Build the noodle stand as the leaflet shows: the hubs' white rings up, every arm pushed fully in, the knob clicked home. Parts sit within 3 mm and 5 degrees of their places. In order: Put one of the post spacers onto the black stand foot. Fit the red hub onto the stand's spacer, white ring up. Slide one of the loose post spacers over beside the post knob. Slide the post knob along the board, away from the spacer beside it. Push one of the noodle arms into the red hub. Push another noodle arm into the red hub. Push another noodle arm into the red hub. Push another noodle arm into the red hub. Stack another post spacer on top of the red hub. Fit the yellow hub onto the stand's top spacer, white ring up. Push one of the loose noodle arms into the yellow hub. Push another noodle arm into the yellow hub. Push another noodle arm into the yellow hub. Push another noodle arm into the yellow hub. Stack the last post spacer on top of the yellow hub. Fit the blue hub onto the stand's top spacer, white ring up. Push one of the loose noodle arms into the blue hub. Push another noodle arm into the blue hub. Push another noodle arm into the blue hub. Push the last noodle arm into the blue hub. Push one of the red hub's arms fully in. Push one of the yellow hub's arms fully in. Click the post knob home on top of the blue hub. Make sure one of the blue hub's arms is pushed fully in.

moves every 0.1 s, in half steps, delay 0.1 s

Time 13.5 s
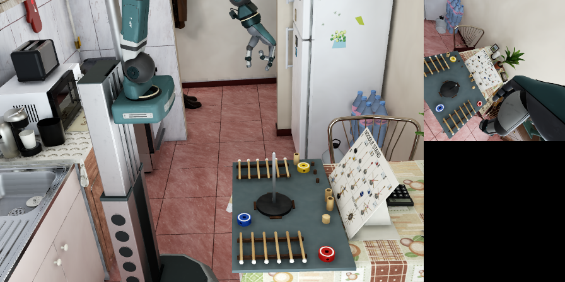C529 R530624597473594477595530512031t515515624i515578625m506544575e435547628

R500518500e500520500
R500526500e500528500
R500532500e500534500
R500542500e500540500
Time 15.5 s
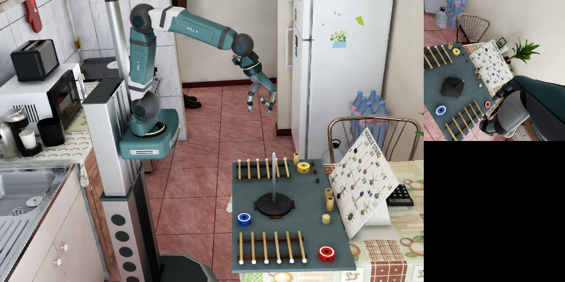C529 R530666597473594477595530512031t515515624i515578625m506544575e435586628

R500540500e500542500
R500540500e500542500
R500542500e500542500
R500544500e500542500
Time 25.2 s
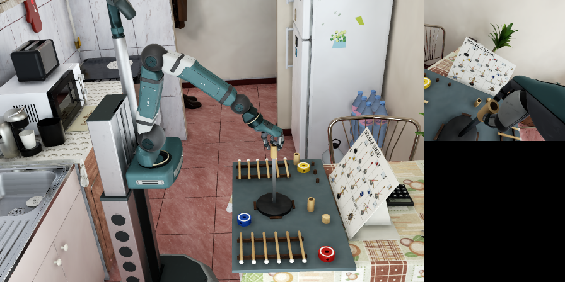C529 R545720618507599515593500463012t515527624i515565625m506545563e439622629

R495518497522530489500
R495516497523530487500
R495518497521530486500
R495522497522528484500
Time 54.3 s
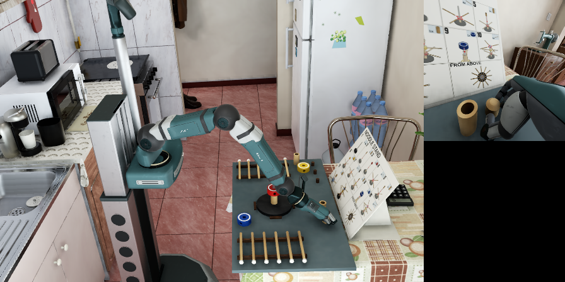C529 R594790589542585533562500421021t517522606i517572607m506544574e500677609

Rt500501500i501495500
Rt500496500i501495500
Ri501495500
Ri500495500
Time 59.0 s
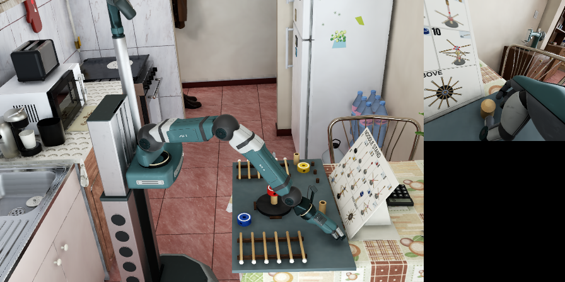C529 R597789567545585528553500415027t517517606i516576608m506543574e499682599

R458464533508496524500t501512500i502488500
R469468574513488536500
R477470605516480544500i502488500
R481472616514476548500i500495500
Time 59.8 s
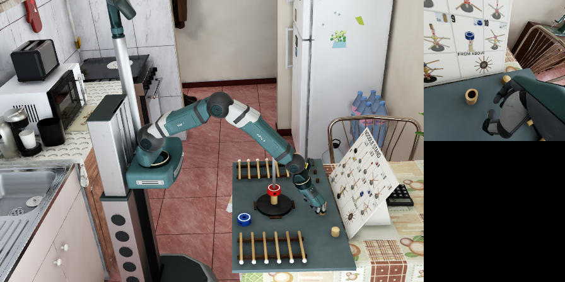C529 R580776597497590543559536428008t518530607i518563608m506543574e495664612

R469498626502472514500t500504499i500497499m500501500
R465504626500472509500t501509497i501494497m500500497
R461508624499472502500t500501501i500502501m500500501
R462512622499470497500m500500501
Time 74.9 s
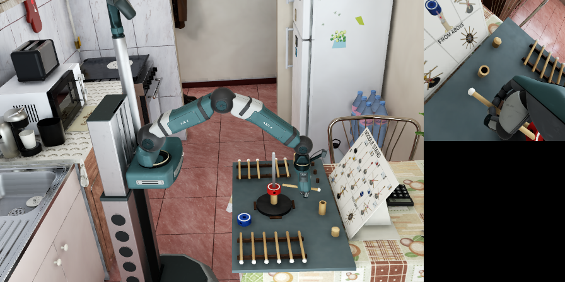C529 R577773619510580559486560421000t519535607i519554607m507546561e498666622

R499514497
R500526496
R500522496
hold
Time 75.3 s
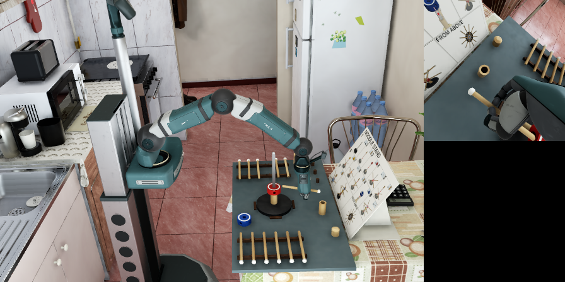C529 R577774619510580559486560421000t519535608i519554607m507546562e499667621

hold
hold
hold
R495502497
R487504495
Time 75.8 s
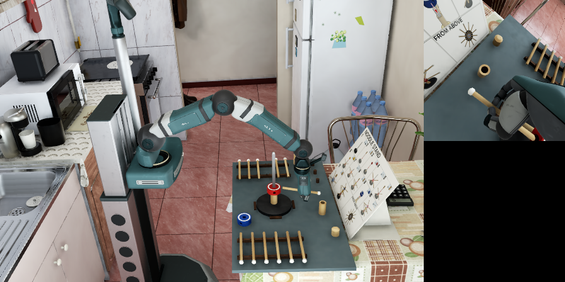C529 R577776618510580559486560421000t519535608i519554607m507546562e499668621

R482504495t500509496i503489491
R483502498
R490496502500498500500
R495492504
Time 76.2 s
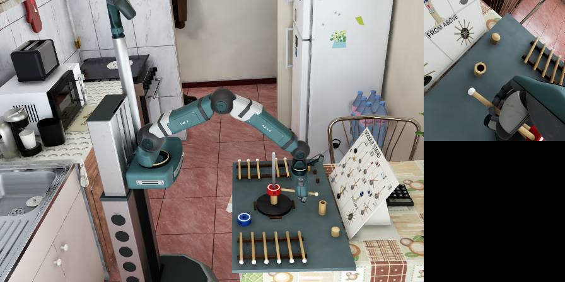C529 R574777618510580559486560421000t519535607i519554607m507546562e498666621

R495490504500496500500t499512494i503487489
R494488504500496500500t500515493i504485488
R490488502t500517491i504483486
R487488503t500519490i504482484
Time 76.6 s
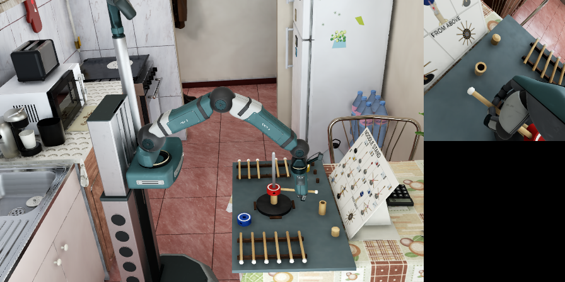C529 R574775618509580559489560421000t519535607i519554607m507546562e497664621

R486486502t501520488i505480482
R484486501t501520488i505479480
R484492501
R484496501t501520489
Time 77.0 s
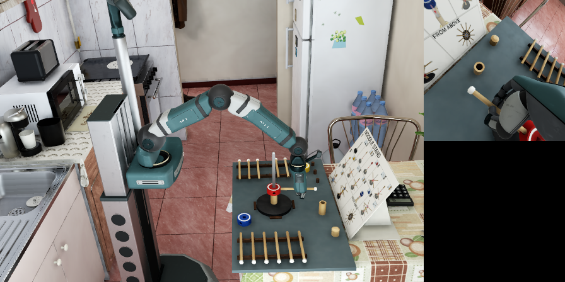C529 R572773618509580559489560421000t519536606i519554608m507546562e496662621

R486498502
R487498503
R487500503
hold
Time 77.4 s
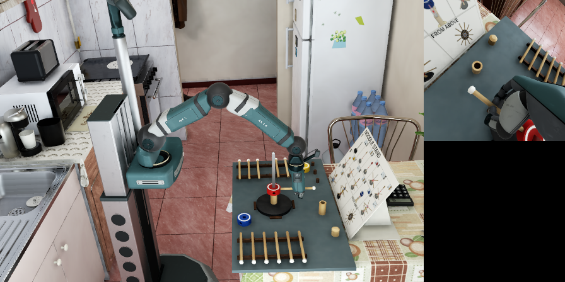C529 R571772618509580559489560421000t519537606i519554608m507546562e495660621

R494500499
R501500498
R504500500
R506500501
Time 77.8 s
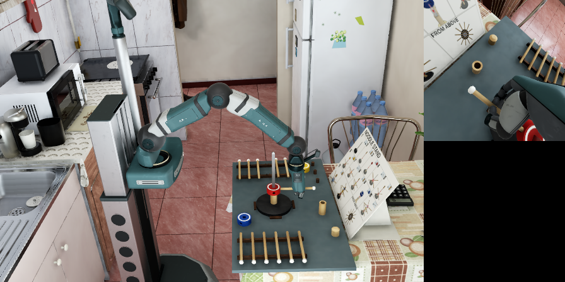C529 R571772618509580560489560421000t519537606i519554608m507546562e495661621

hold
Rt501517491i505480481
R503500499t501515493i505482483
Rt501514494
Rt500510497i504485487
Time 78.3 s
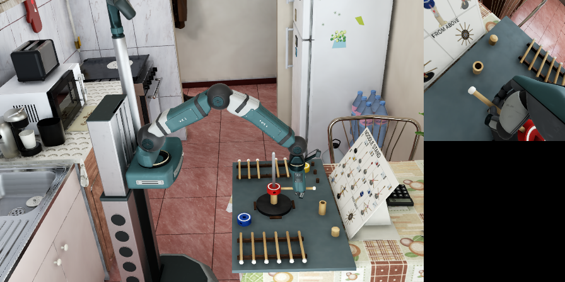C529 R572772618509580560489560421000t518537606i519554608m507546562e495661621

Rt500512495i504483485
Rt501515493i505482483
Rt501517491i505480481
Rt502519490i506479479
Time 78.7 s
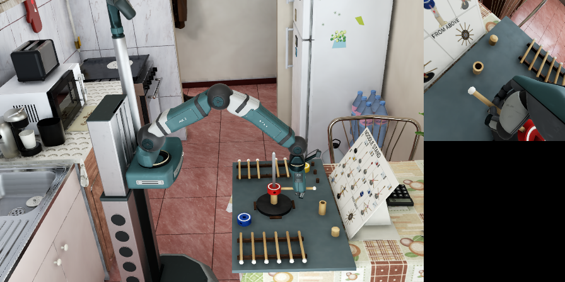C529 R572772618509580560489560421000t518536606i519554608m507546562e496661621

R503500499t501517492i505480481
R504500500
Rt500512495i504483485
Rt501515494i505481483
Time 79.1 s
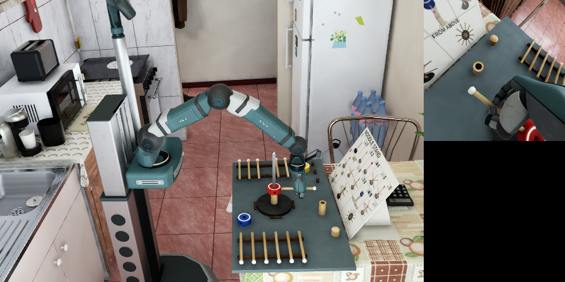C529 R572772618509580560489560421000t518537606i519554608m507546562e496662621

R503500499t502517492i505480481
Rt502519490i505478479
Ri506478479
hold
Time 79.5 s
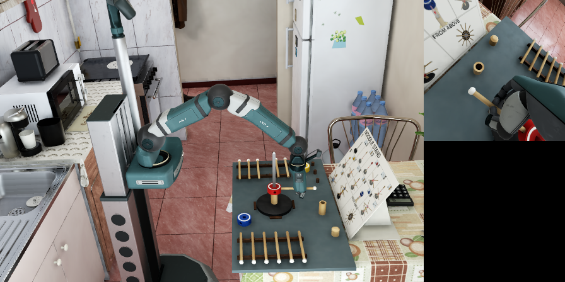C529 R572772618509580560489560421000t518537606i519554608m507546562e496662621

hold
R497500501500498500500
R494500504500496500500
R489498503t502517492i506479480
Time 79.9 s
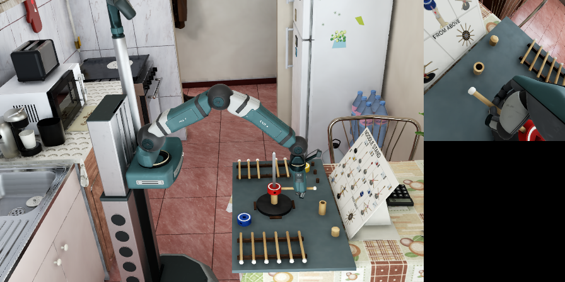C529 R573772618509580560489560421000t518537606i519554608m507546562e496662621

R487498503t501513494i504482483
R484498501t501516493i505481481
R484496501t501518491i505479479
Rt501519490i505478478
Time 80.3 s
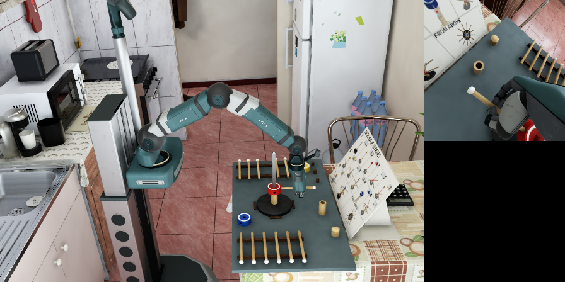C529 R571772619509580560490560421000t519536606i519554608m507546562e495660621

hold
R493502501
R497502501
R500500500
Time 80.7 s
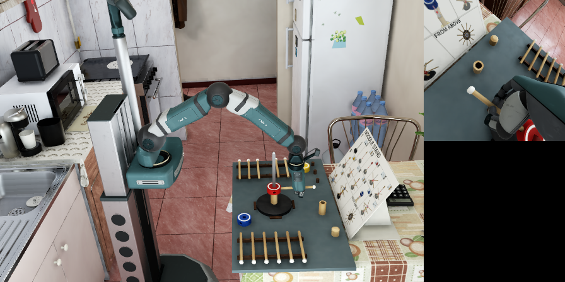C529 R571771619508580560490560421000t519536606i519554608m507546562e495660621

R503498499t501515493i504482485
R503496499t500505498i501493495
Rt500499500i500501500
Rt500497500i500503500
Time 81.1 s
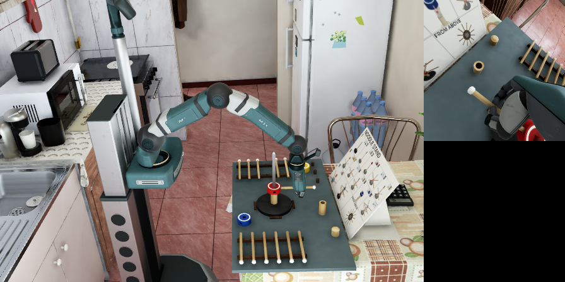C529 R572771619508580560490560421000t518536606i519554608m507546562e495661621

Rt500495500i500505500
Rt500492500i499510499m500499505
Rt500495501i499508500m500499506
Rt499498500i499505500m500500506
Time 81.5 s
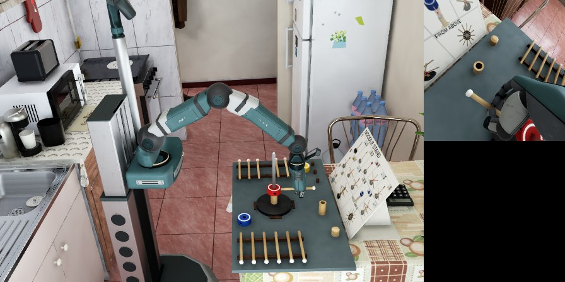C529 R572771619508580560490560421006t518531606i519560608m507545563e495661621

Rm499500506
Rm499499505
Rm500499504
Rm500499503
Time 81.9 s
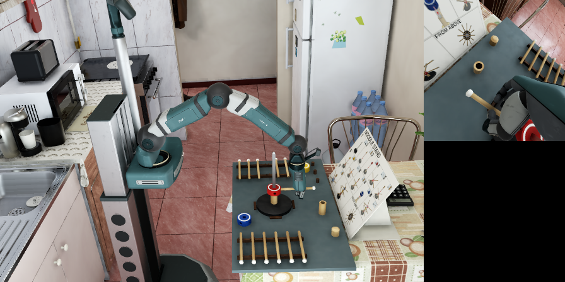C529 R572771619508580560490560421010t517529606i518565608m506544571e495661621

hold
hold
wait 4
R502504501500494500500
R503508504500490500500
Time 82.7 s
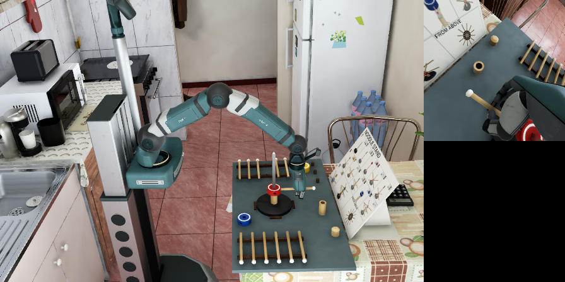C529 R572771619508580560490560421010t517529606i518565608m506543574e495661621

R502510505500488500500
R502508505500488500500
R503508504500488500500
R503508504500490500500
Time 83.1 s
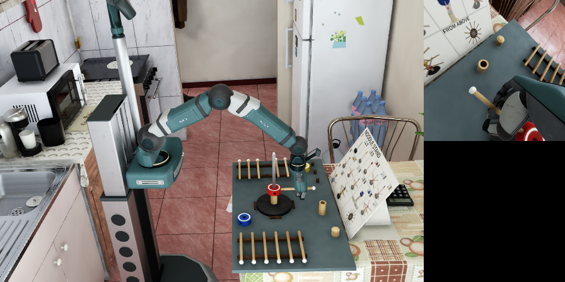C529 R572773620502580560497560420010t517529606i518565608m506543574e496662622

hold
hold
Rt500505500i500495500
hold
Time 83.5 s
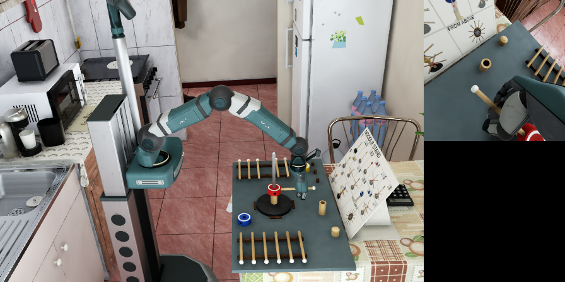C529 R572774620500580560500560420010t517529606i518565608m506543574e497663622

Ri500495500
Ri501495500
Ri500495500
Rt500501500i500495500
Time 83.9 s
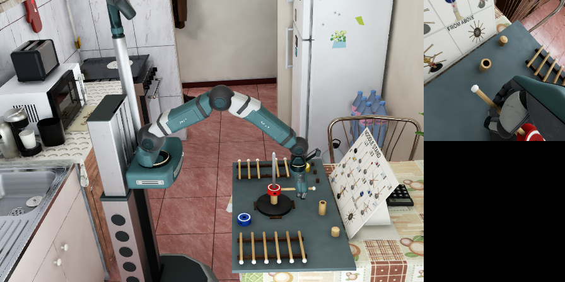C529 R572774620500580560500560420002t517534606i518559608m506543574e497663622

Rt500502500i500495500
Rt501503498i501496497
Rt502512493i503488492m500500497
Rt503520487i504482486
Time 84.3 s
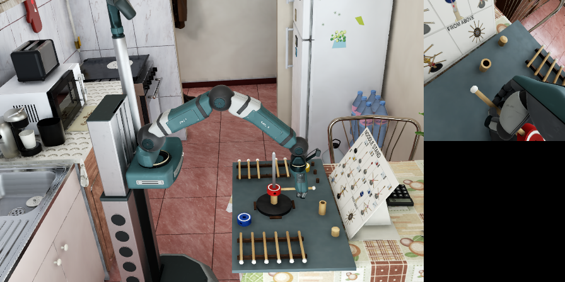C529 R572774620500580560500560420000t517535606i519556608m506543574e497663622

Rt503521487i505481486m500500497
Rt503521487i505480486m500500497
Rm500500497
Rm500500497
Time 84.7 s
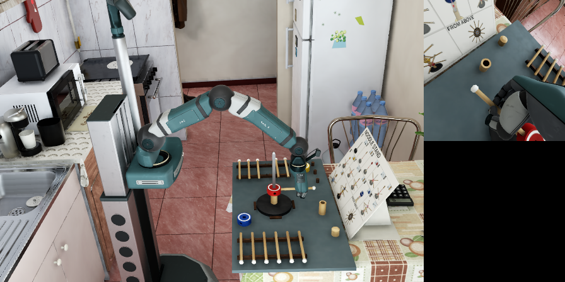C529 R572774620500580560500560420000t518537605i519554607m506543570e497663622

Rt503521487i505480485m500500497
hold
Rm500500497
hold
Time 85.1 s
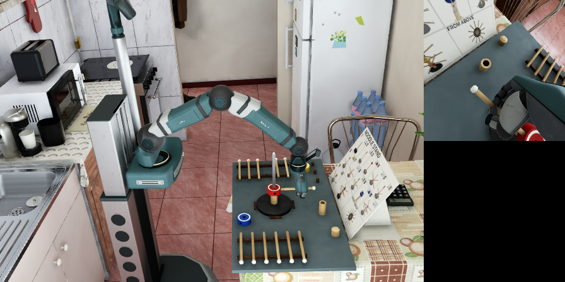C529 R572774620500580560500560420000t518537605i519554608m506543567e497663622

hold
R502500501m500501498
R504500500
hold
R504500500
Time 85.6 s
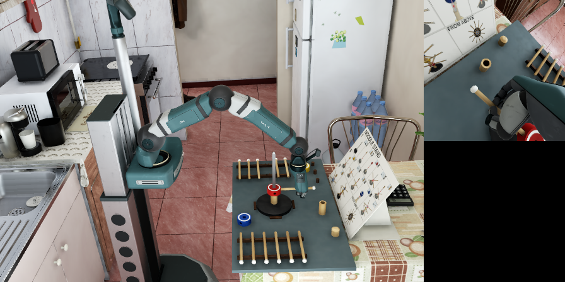C529 R572774620500580560500560420000t518537605i519554608m506544564e497663622

R506500501
R506500501500498500500
R500500500500500500500
R498500499500500500500
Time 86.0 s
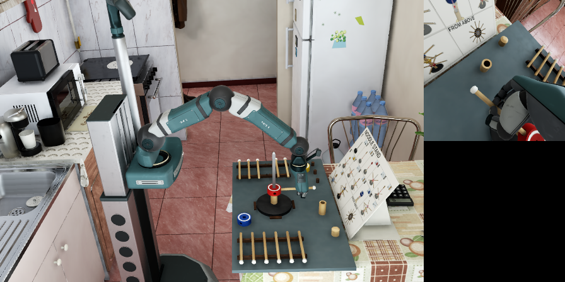C529 R573774620500580560500560420000t517537605i519554608m506544563e497664622

hold
R500500500
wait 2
R502498496500504500500
R505496491500508500500
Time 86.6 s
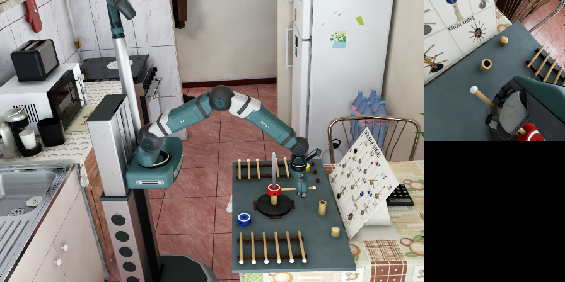C529 R573774620500580560500560420000t518537605i519554608m506544563e497663622

R508496493500508500500
R508498497
R509498500
hold
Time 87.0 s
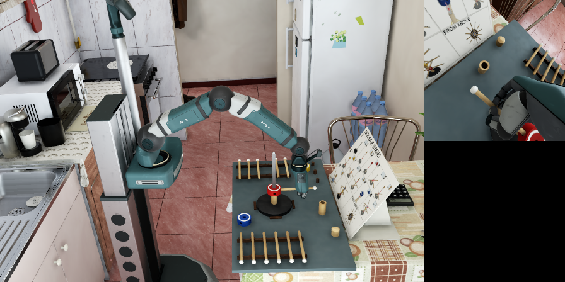C529 R573773619503580560496560420000t517537605i519554608m506544563e497664621

hold
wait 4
R510498498
R514498498
R518500500
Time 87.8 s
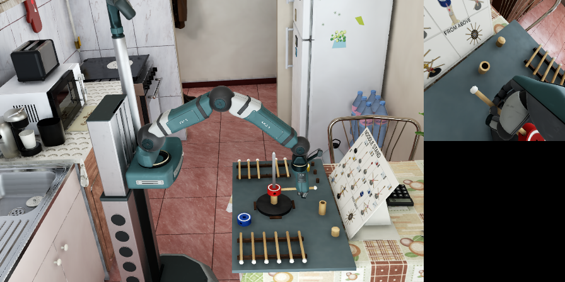C529 R574773619503580560496560420000t517537605i519554608m506544563e497664621

R518500500
R516500499
R513502497
R510502498
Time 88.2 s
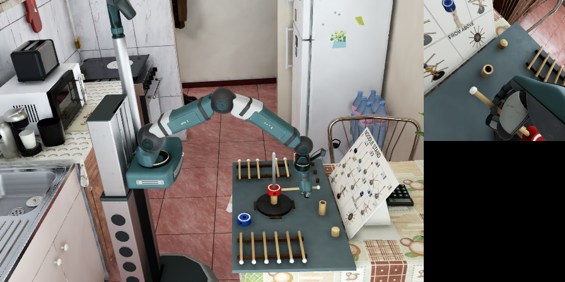C529 R577773619503580560496560420000t517537605i519554608m506544563e498666621

R509502500
R506500501
hold
hold
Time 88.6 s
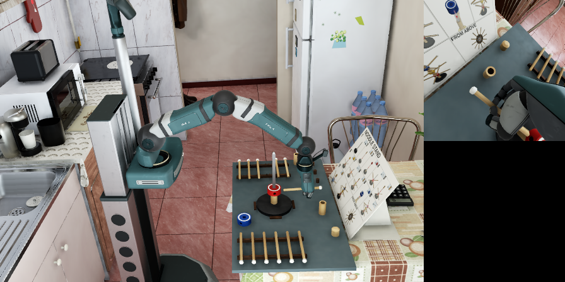C529 R579773619503580560496560420000t517537605i519554608m506544563e499668621

hold
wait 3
R491500500500504500500
R482500500500508500500
R479500501
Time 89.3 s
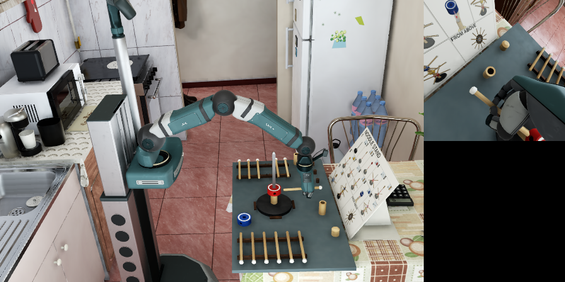C529 R579773619504580560495560420000t517537605i519554608m506544563e499668621

R481500502
R488500501
R494498499499502502500
R492498498
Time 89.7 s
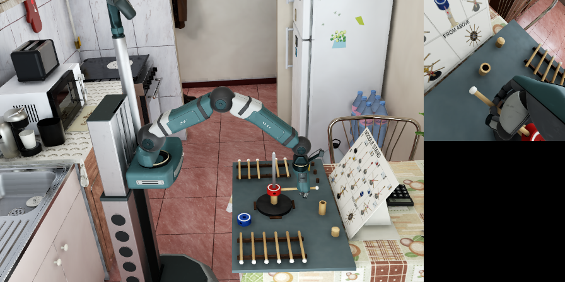C529 R575773619505580560494560420000t518537605i519554608m506544563e497665622

R491498500
R488500501
R486502502
R484500501
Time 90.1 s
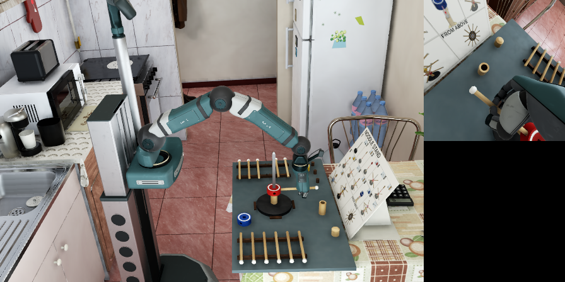C529 R574773619505580560493560420000t518537605i519554608m506544563e497664621

R482500500
R482500500
R484502501
hold
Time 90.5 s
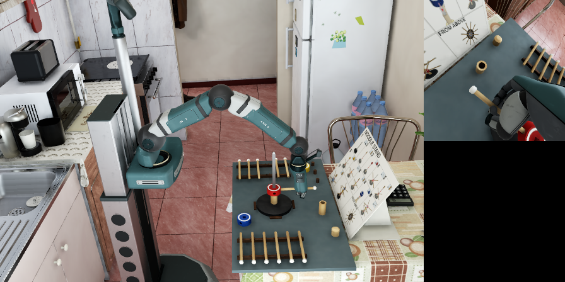C529 R572773619505580560493560420000t518537605i519554608m506544563e496662621

hold
R497500501
R502500501
R504500500500502500500t503520487i505479483m500501499
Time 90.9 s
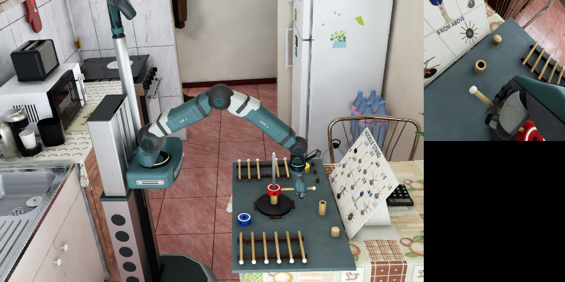C529 R572773619505580560493560420000t518537605i519554608m506544563e496662621

R504500500
hold
R503500499
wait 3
R496498500500498500500
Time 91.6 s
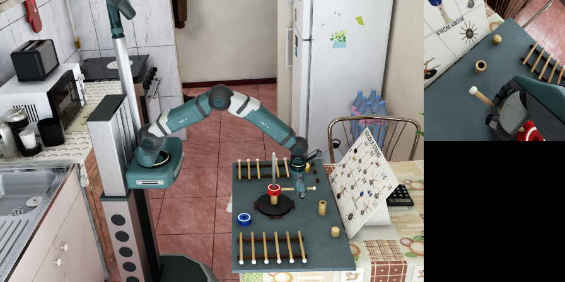C529 R572773619506580560492560421000t518537605i519554608m506545562e496663621

R490498502
hold
hold
R498498499
R501496498t502516491i504484488
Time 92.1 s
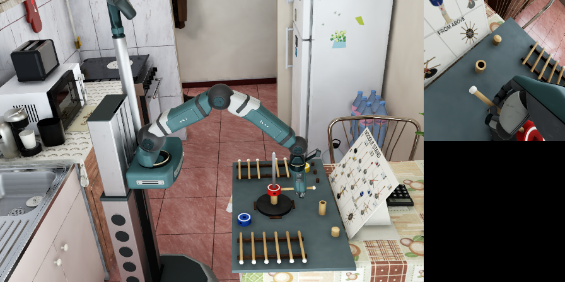C529 R572773619505580560493560420000t518537605i519554608m506545562e496662621

Rt501505498i501494497
Rt500499500i500501500
Rt500497500i500503500
Rt501495499i500505499
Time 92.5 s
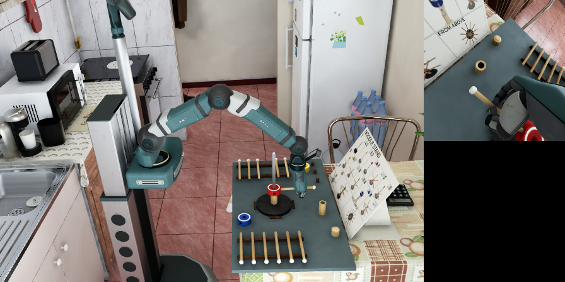C529 R572772619505580560493560420000t518536606i519555608m506545562e496662621

Rt500491501i499511499m500499505
Rt500494501i499509500m500498507
Rt499497501m500499508
Ri499501500m500499507
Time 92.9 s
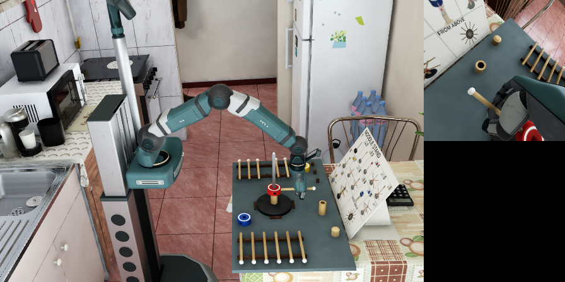C529 R572772619505580560493560420011t518528606i518565608m506544566e496662621

Rm500500505
hold
hold
R499498497
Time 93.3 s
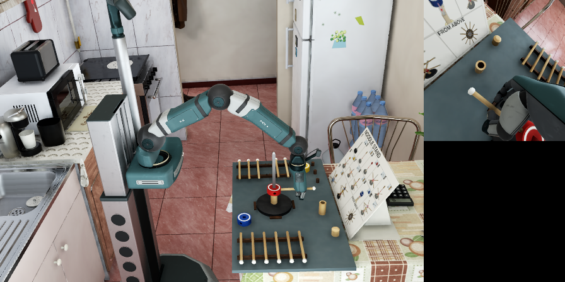C529 R572772619505580560493560420012t517528606i517566608m506543573e496662621

R498484486500502500500
R497468480
R495460497500492504500
R493462526502480510500
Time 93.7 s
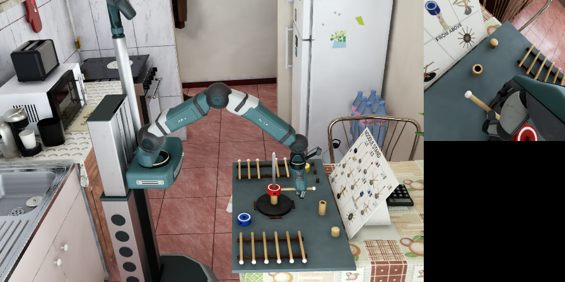C529 R571768616505580560492560421012t517528606i517566608m506543574e495660620

R490466567502458517500t500504499i500497499
R482474601505442521500t500502500i500499500
R468494619506434519500t501505498i501495498m500500499
R457514619508432515500t500499500i500500501m500500501
